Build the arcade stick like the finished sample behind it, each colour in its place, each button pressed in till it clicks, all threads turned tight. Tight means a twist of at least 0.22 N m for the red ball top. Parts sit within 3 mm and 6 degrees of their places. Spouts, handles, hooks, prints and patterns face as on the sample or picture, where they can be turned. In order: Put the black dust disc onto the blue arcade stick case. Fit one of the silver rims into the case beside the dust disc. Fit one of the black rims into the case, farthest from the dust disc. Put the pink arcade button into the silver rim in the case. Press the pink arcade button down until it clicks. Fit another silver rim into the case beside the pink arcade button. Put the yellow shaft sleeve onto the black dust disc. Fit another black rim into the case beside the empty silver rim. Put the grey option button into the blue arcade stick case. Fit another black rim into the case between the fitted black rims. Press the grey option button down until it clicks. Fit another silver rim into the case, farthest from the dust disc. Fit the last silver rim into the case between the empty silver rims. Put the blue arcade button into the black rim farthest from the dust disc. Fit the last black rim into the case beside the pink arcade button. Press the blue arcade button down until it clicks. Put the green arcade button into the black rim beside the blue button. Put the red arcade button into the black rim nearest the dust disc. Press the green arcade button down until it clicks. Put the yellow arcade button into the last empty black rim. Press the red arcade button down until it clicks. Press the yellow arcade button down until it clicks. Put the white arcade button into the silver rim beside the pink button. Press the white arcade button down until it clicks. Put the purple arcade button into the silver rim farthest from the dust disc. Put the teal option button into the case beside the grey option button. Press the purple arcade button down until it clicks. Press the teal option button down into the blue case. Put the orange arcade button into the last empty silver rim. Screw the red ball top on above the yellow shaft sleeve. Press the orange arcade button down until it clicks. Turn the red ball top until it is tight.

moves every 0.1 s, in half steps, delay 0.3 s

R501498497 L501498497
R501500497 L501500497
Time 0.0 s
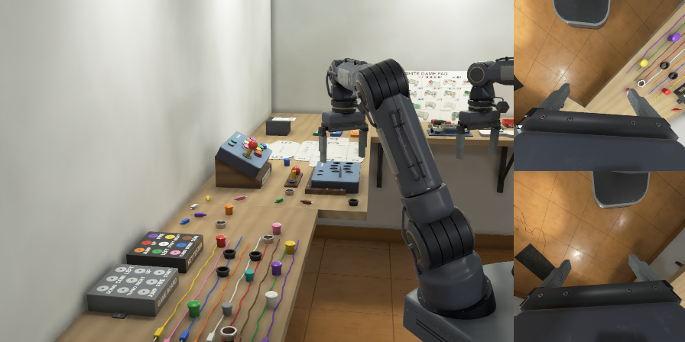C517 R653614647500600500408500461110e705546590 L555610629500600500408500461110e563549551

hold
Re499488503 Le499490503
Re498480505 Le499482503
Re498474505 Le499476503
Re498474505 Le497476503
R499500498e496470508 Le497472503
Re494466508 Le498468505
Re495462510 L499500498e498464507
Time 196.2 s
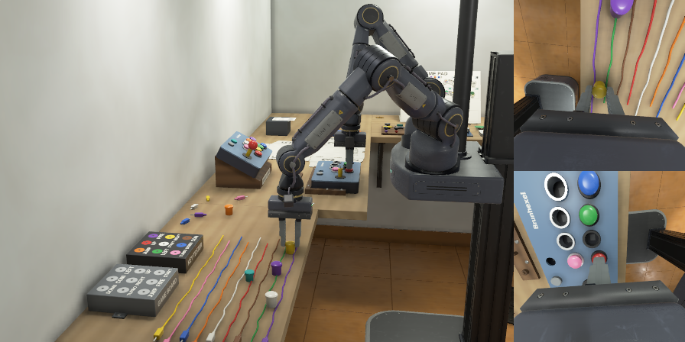C517 R580652754500600500598500480000e599523782 L518662604500600500402500520027e572546608

hold
R503512503 L501484502
R501498504 L501468504
R502476512 L505450513
R502454525500500500540 L513444525
R507452551501500502540 L524452551
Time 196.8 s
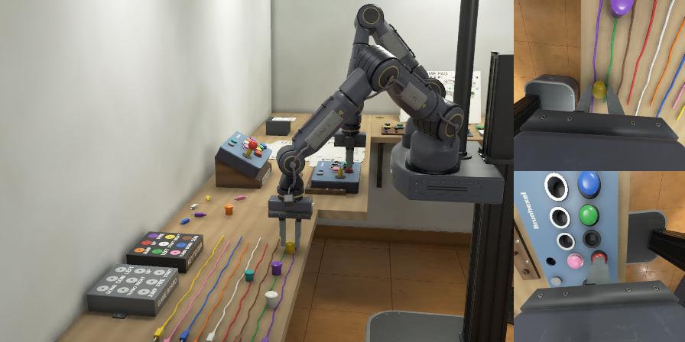C517 R580652754500600500598500480000e599523782 L518661604500600500402500520027e572546608

R507466576498500501540 L533470577
R505476595498500501540 L538478599
R504480604500500500531 L540482605
R506484608 L543484606
R504488609 L543484608
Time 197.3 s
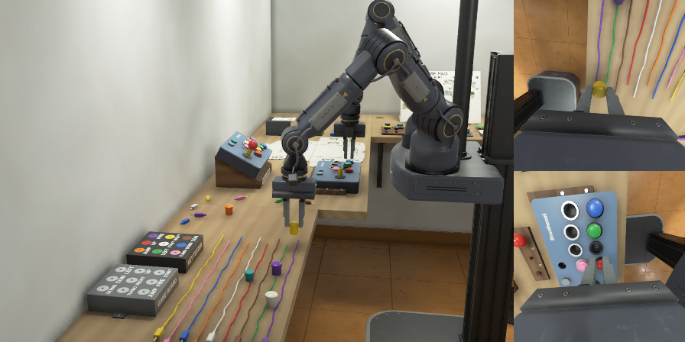C517 R581644764500600500598500480019e612518790 L522651614500600500402500520027e577536613

R506492608 L544484610
R505496606 L543484608
R505500602 L543484608e497482541
R504502592 L542486604e495486540
R504502573 L543488606
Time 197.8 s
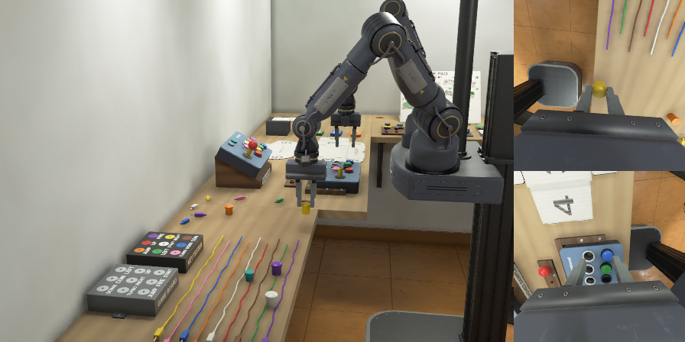C517 R582640791500600500598500480050e626518799 L532646641500600500402500520027e578527624

R504502554 L543486608
R503502528 L542486604500502500500
R501500515 L543486606
R501500504 L543486606
L543486606
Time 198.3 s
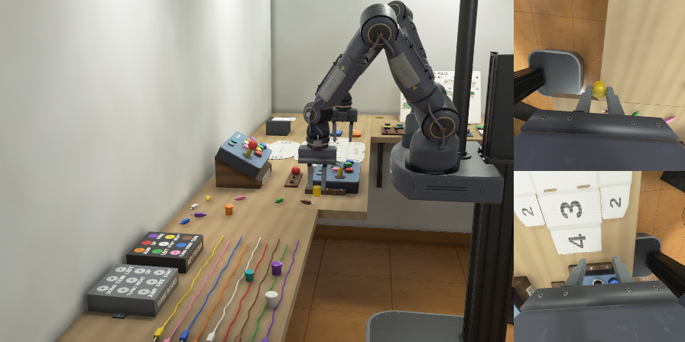C517 R582641812500600500598500480050e630520804 L543643669500600500402500520027e577522636

L543486606
L542486604
L542484604
L543484606
L543486606
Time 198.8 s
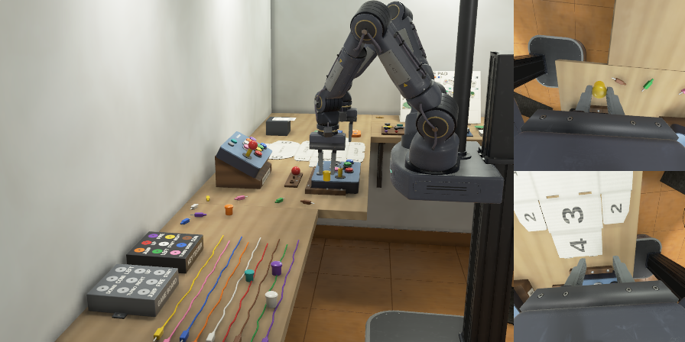C517 R583641815500600500598500480050e630521805 L554639697500600499402500521027e575520652

L542488604
L542488604
L542492604
L543502606
L542514604
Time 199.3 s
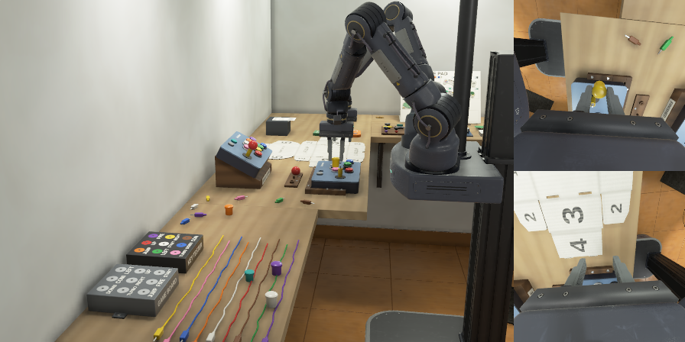C517 R583641815500600500598500480050e630521805 L564636725500600499402500520027e575521671

L540524598
L535530589
L529528571
L521520550
L514512529
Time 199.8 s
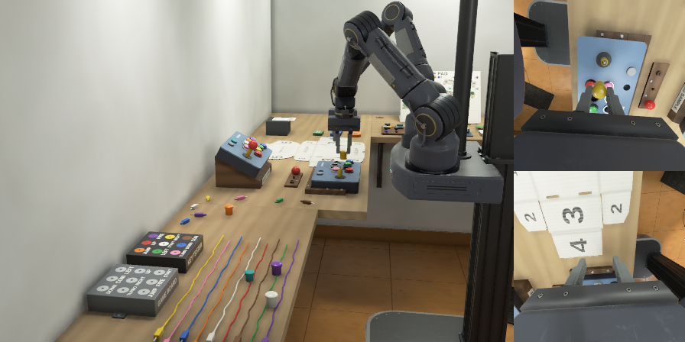C517 R583641815500600500598500480050e630521805 L575638752500600499402500520027e578528693

L507506514
hold
hold
hold
hold
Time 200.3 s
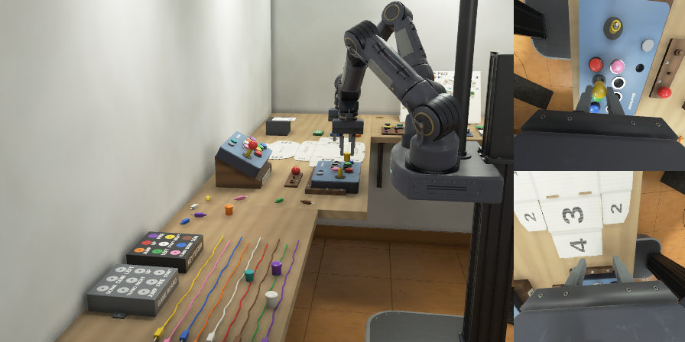C517 R583641815500600500598500480050e630521805 L580643765500600499402500521027e580535704

R501498497
R501498496 L500498494
hold
R501496496
hold
R501498497
hold
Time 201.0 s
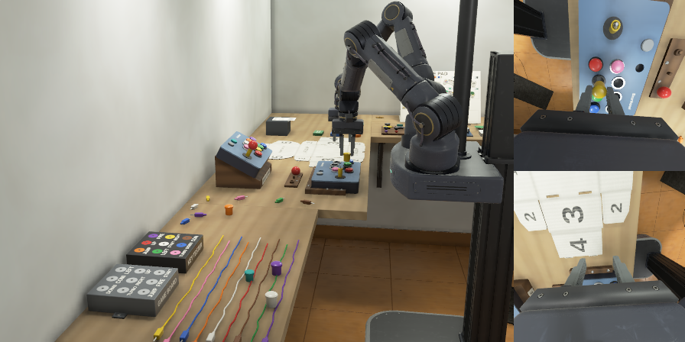C517 R582641814500600500598500480050e630521805 L580643764500600500402500520027e580535704

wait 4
L503506497
L504514499
L504520499
L502520499502500499500
L501518497
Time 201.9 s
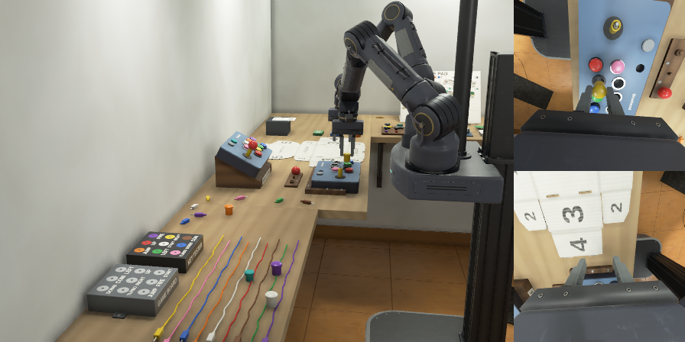C517 R582641814500600500598500480050e630521805 L580644764500600500402500521027e580535704

L501516497
L501512497
L501510497
L501510497
L501514497
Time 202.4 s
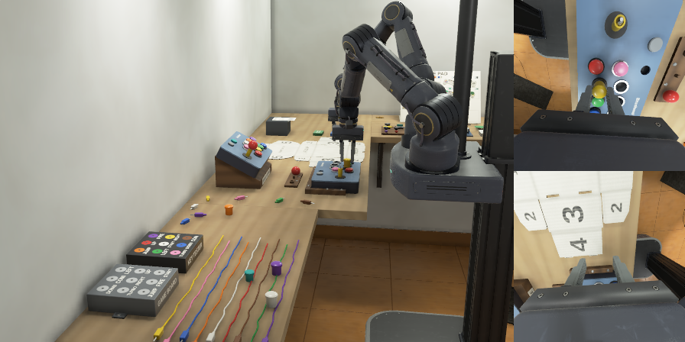C517 R582641814500600500598500480050e630521805 L580649764500600500402500520027e579537706

L501518497
L501518497
L501516497
L501514497
hold
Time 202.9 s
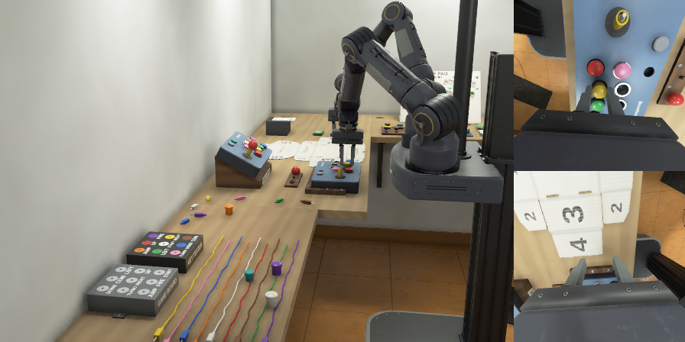C517 R582641814500600500598500480050e630521805 L580653765500600500402500521027e579539707

hold
L501504497
hold
L501504497500500500510
L501504497500500500508
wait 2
L501496497
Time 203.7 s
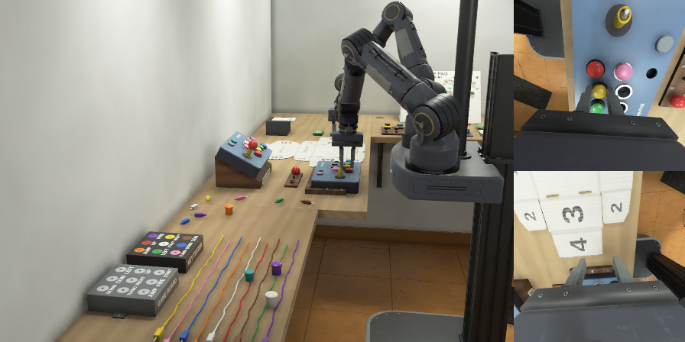C517 R582641814500600500598500480050e630521805 L580654765500600500402500521027e578541708

L501488497
L501480497
L501478497
L503482497
hold
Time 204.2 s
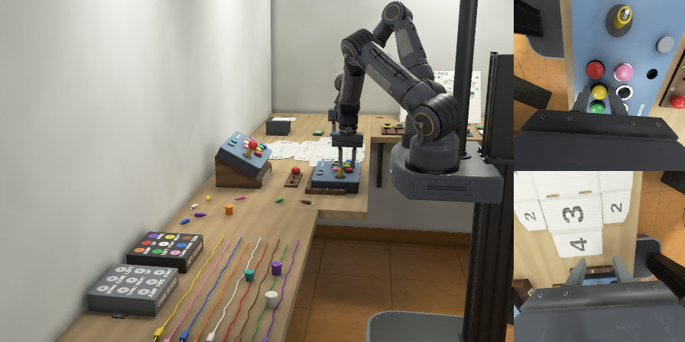C517 R582641814500600500598500480050e630521805 L580654765500600500402500520035e578541708

L502496499
hold
L501498497500500500466
hold
hold
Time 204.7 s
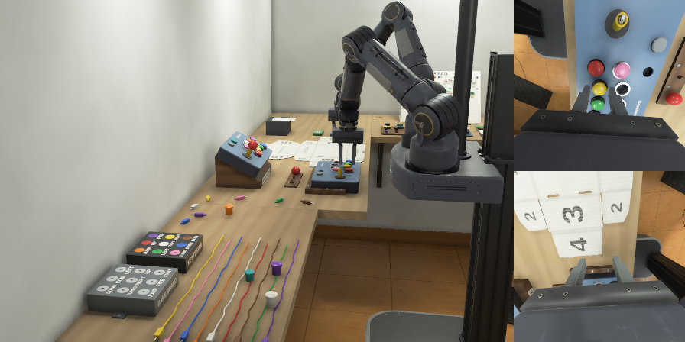C517 R582641814500600500598500480050e630521805 L580651764500600500402500521035e579539707

hold
hold
hold
hold
hold
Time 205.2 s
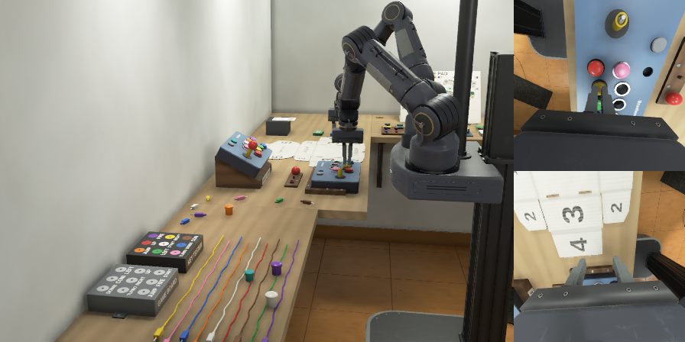C517 R582641814500600500598500480050e630521805 L580651764500600500402500520000e579539707

L502504499
L502514499
L501522497
L501528497
L501532497
hold
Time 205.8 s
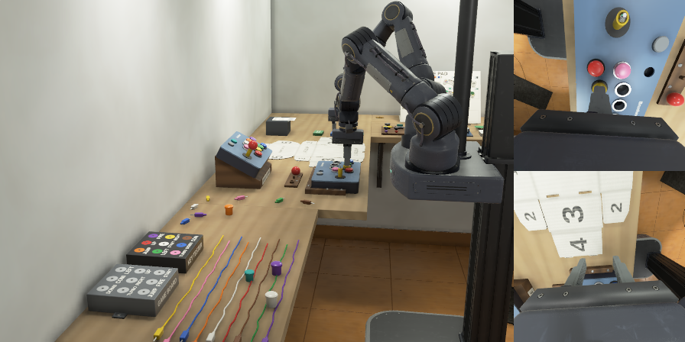C517 R582641814500600500598500480050e630521805 L580652765500600500402500521000e579539708

hold
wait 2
L501518496
R499498498500500500496 L501502496
R497496484 L497478486
R494494464 L493452473500500500540
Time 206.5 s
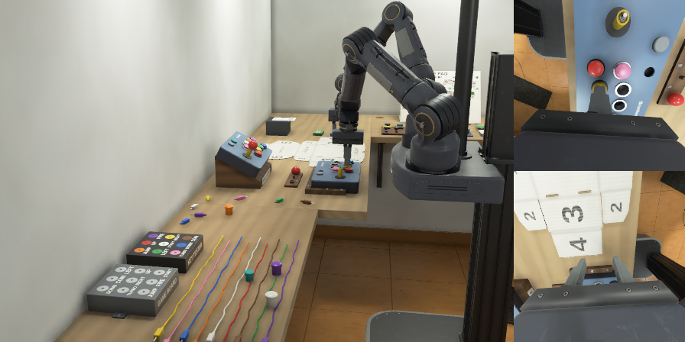C517 R583641814500600500598500480050e630521805 L580652765500600500402500520000e579540708

R490494436 L486446446501500502540
R485496414 L477458421501500502540
R482498398 L469470403500500500540e480460418
R479498389 L466474395500500500540
R480498386 L467484393500500500534
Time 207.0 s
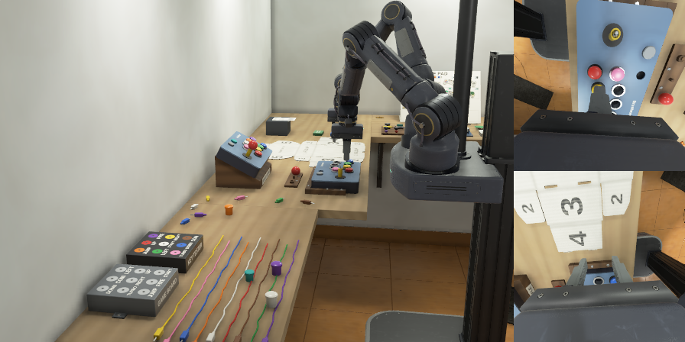C517 R581641808500600500598500480046e629520803 L578645759500600500402500521000e579534701

R479498384 L466490389
R479498384 L466496389
R479498384e447508468 L464496390
R479498383 L465496387
R478498387 L467496391
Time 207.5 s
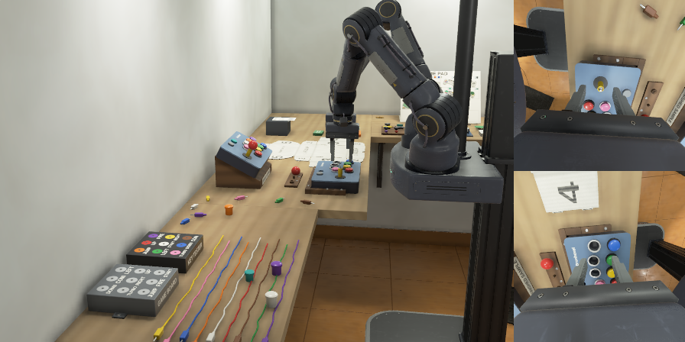C517 R575640780500600500598500480046e619519796 L569640733500600500402500521050e575524679

R477498385 L466496389
R479500384 L466496389
R479504384 L466496389
R478508387 L467496391
R477514385 L464498390
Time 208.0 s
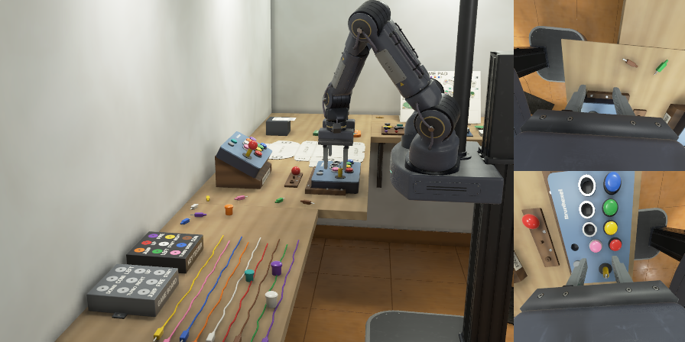C517 R569640750500600500598500480046e604520785 L560639704500600500402500521050e576520657

R479520389 L465498392
R481522390 L465500392
R481522388 L466500389
R478522387 L466502389
R479522391 L465502393
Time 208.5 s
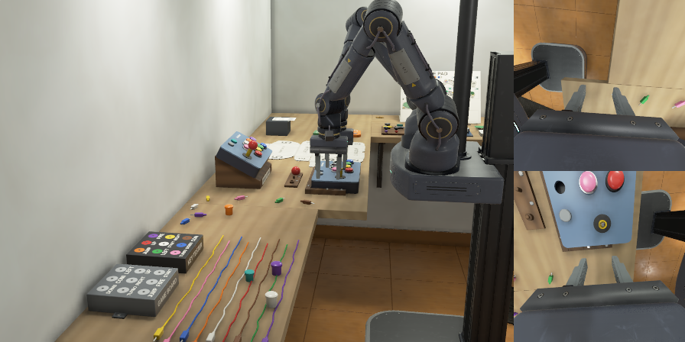C517 R563643721500600501598500480046e590526765 L551638676500600501402500521050e582518638

R480522393 L465502393
R479522391 L465504393
R480522393 L468506395
R481520403 L472506406
R486514422 L476504426
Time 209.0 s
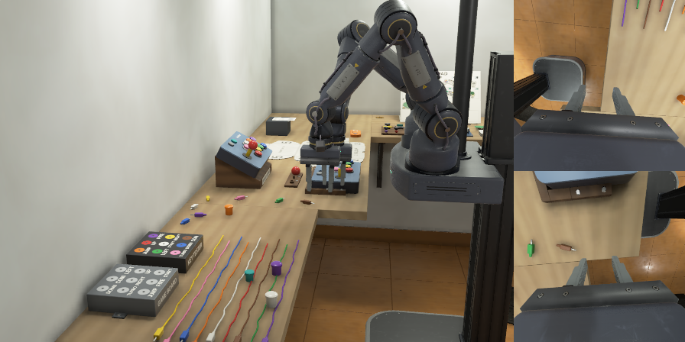C517 R557649692500600500598500480046e581537743 L541639647500600501402500521050e587520626

R490510440 L482504443
R495506466 L491502467
R497504486 L497500486500498500500
R501500496 L499498498
hold
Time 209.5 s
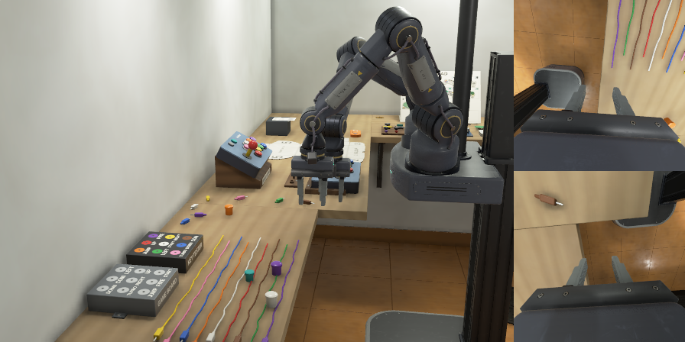C517 R553654668500600500598500480046e578548726 L534641625500600501402500521050e586524618

hold
L503498501
hold
hold
R501498504 L503498503
R502498506 L504498505
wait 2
